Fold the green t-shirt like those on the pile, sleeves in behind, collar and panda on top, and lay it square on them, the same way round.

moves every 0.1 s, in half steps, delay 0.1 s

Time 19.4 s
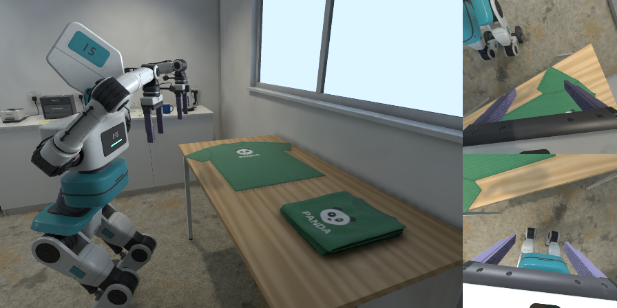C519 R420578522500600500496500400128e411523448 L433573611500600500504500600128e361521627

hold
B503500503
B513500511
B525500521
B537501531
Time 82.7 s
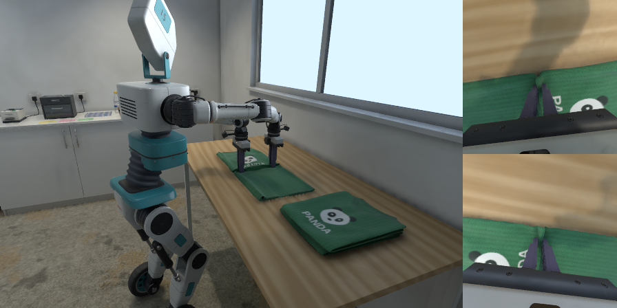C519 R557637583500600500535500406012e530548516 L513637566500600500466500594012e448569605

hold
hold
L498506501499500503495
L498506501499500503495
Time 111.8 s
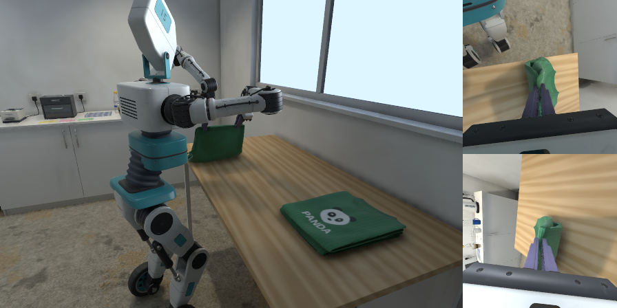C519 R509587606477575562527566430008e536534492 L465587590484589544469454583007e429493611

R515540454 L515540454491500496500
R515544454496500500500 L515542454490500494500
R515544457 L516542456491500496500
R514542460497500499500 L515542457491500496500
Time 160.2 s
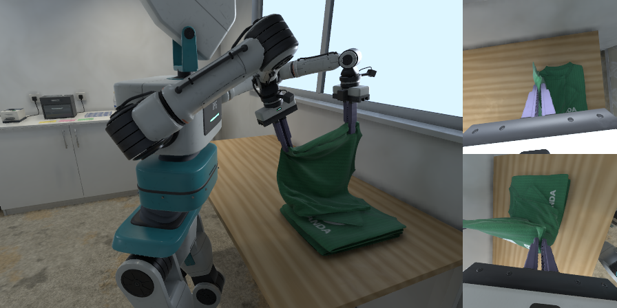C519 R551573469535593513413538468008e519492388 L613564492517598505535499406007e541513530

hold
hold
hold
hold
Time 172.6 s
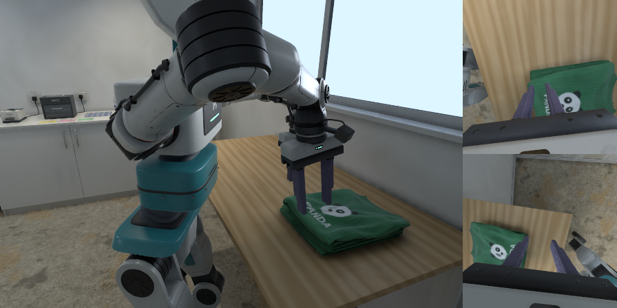C519 R550581386516598506408517466059e498497322 L558601468500600500594500534029e538529539

L500500500
hold
L500500500500498500500
hold
hold
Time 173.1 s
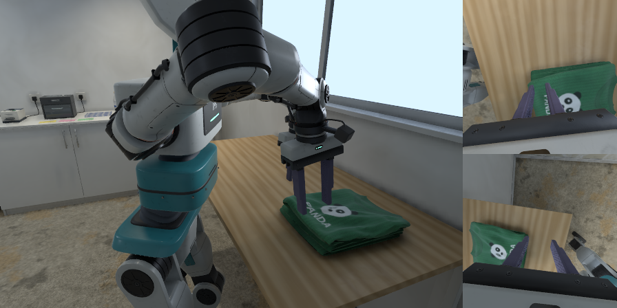C519 R550581386516598506408517466059e498497322 L558601468500600500594500535029e538530540

L502516496e502500499
L504530495
L506534494
L505534493
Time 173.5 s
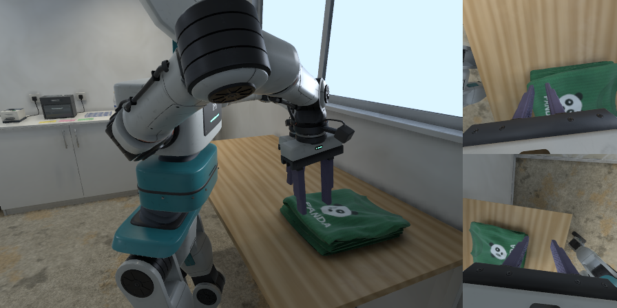C519 R550581386516598506408517465059e498497322 L558605467500600500594500535029e538530539

L504534491
L505532493
L502528496
L502522499
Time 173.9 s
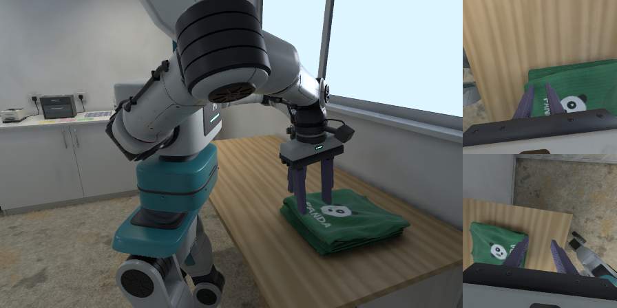C519 R550581386516598506408517466059e498497322 L559613465500600500594500535029e540534537

L500518500
L500516500
L500516500
L500518500
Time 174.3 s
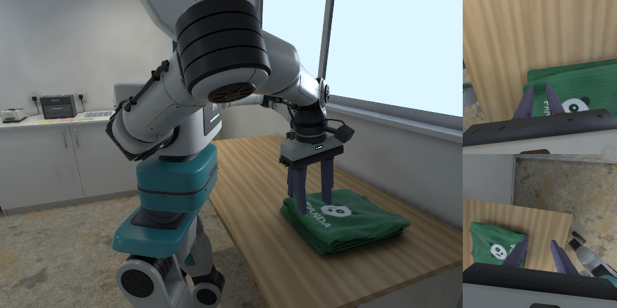C519 R550581386516598506408517466059e498497322 L559617465500600500594500535029e540536536

L500518500
L500518500
L500518500
L500518500
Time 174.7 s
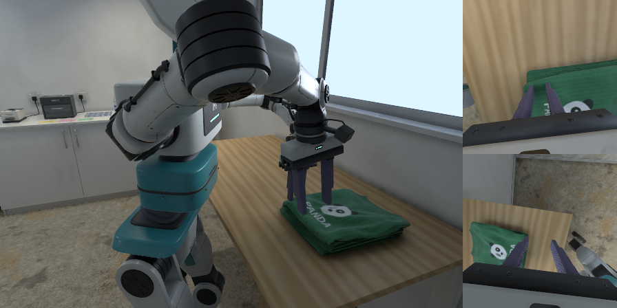C519 R550581386516598506408517466059e498497322 L559621465500600500594500535029e540538536

L500518500
L500518500
L500518500
L500518500e502498496
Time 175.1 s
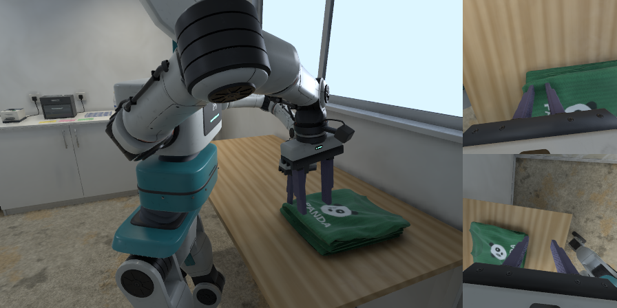C519 R550581386516598506408517466059e498497322 L559624465500600500594500535029e540539536

L499514503e501500497
R500500500
hold
hold
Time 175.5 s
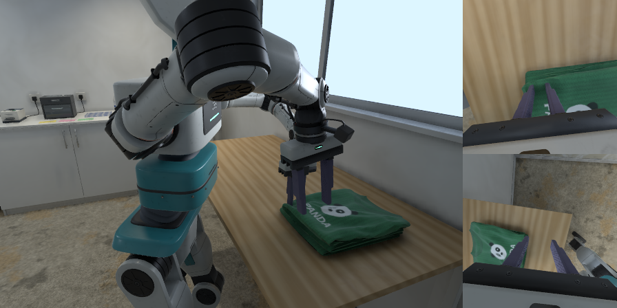C519 R550581386516598506408517466059e498497322 L559625465501600500594500535029e540539535

L499504503
L499498503
L499496503
L498492501
L500490500
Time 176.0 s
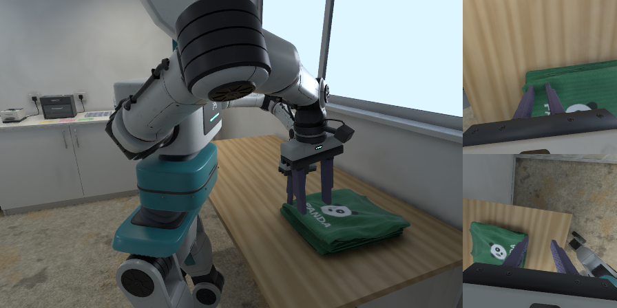C519 R550581386516598506408517465059e498497322 L559625465500600500594500535029e540539536

L500490500
L500488500
L500486500
L501478502
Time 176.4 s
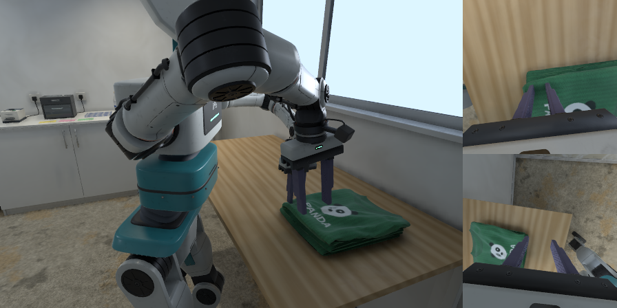C519 R550581386516598506408517466059e498497322 L559622465500600500594500535029e540538536

L499470503
L498466501
L500466500
L501468502
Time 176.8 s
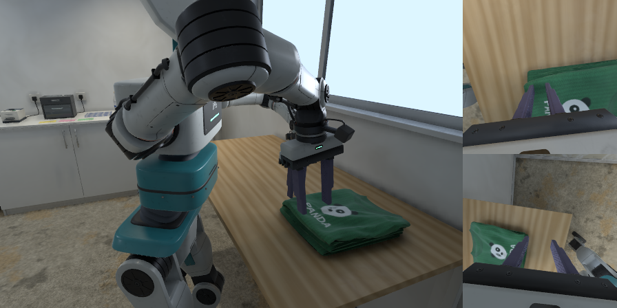C519 R550581386516598506408517466059e498497322 L559616465500600500594500535029e540536537

L499466503500500500512
L498462513
L498458524500500500524
L498456529e482476524
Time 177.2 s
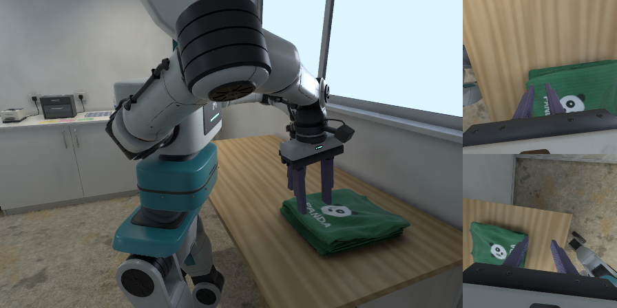C519 R550581386516598506408517466059e498497322 L559608467501600500594500535035e539533539

L496458530501500502511e482476522
L496458530
L498458529500500500512
L498456529
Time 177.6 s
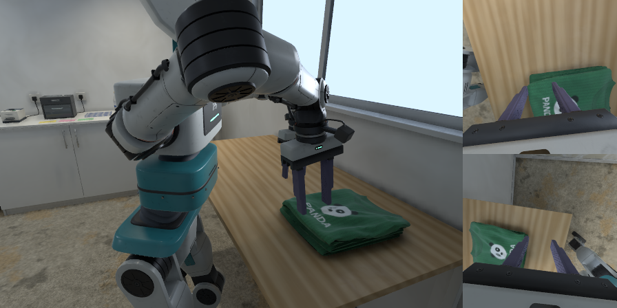C519 R550581386516598506408517465059e498497322 L558599473500600500594500535065e534528544

L496456530501500502511
L496456530
L498458529500500500512
L498458529
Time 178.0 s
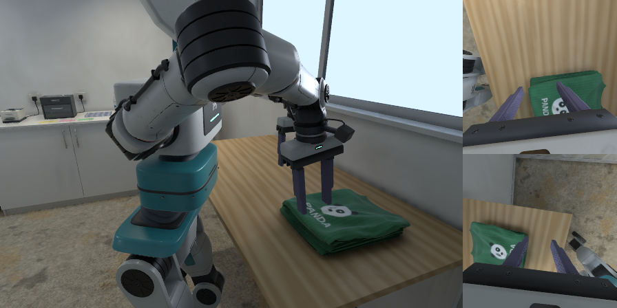C519 R550581386516598506408517466059e498497322 L557589480500600500594500535088e529525549

L497460527
L498476517
hold
hold
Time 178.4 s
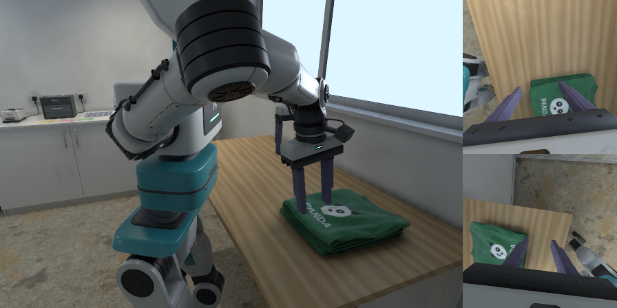C519 R550581386516598506408517466059e498497322 L557581485500600500594500535100e525524553

hold
L500500500
hold
hold
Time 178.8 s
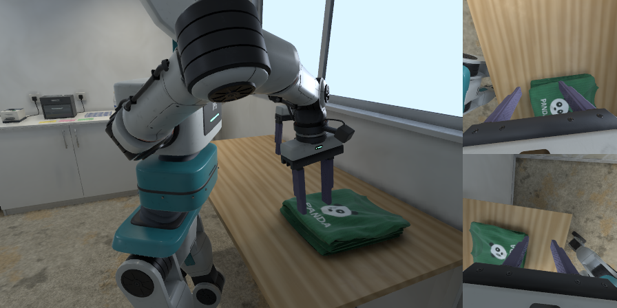C519 R550581386516598506408517466059e498497322 L557581485500600500594500535100e525524553

hold
hold
hold
hold
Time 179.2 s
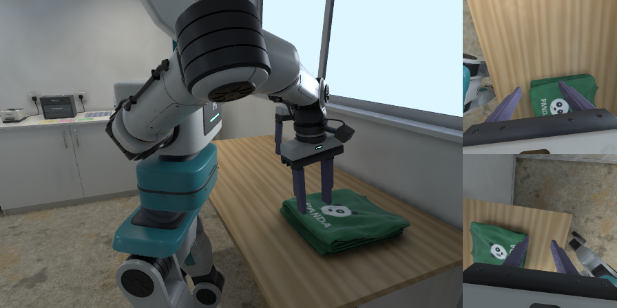C519 R550581386516598506408517466059e498497322 L557581485500600500594500535100e525524553

hold
hold
hold
hold
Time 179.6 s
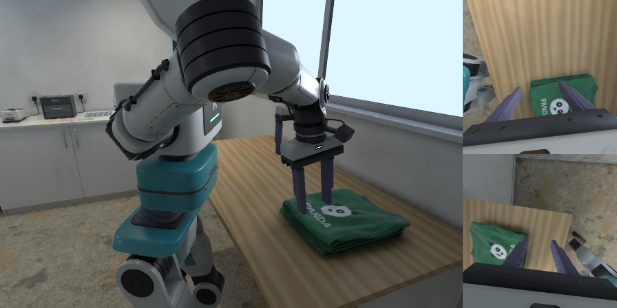C519 R550581386516598506408517466059e498497322 L557581485500600500594500535100e525524553

done
